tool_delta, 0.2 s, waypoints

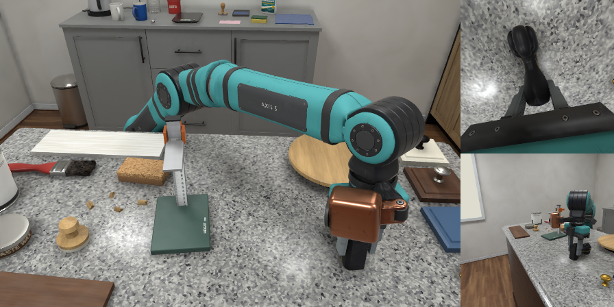R 216 481 418, 0 100 -7, 100 0 7, 41. Camera 523, 0 56 83, 100 1 0

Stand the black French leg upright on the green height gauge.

R500500495499494500494
